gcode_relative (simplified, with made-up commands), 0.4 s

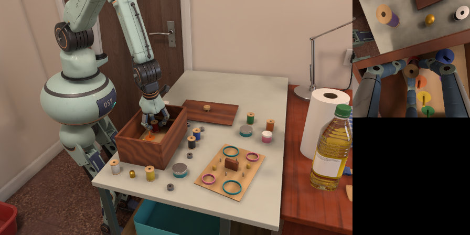R 358 -104 846, -12 24 -96, 66 -71 -26, 31, tips 0 -21 146, 21 13 146, -21 13 146. Base. Camera 794 -931 1426, -33 79 -52, 94 34 -7

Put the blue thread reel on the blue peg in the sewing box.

G91 G1 X12.1 Y0.0 Z74.0 A0.3 B0.5 C-2.0 S39.8
M100 (thumb) 0.0 -8.1 0.0
M100 (index) 5.0 1.7 0.1
M100 (middle) -4.6 1.8 0.1
